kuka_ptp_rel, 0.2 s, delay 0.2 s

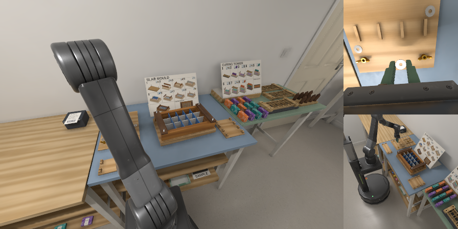R joints -25 35 89 0 56 25, 520 140 933, 0 0 -100, 0 -100 0, 23. Torso joints 437. Base. Camera -85 -21 1490, 76 -20 -62, -26 -97 0

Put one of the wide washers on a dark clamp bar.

PTP_REL {A1 1.95, A2 -2.92, A3 1.14, A4 0.00, A5 1.79, A6 -1.95}
GRIP(20.5)
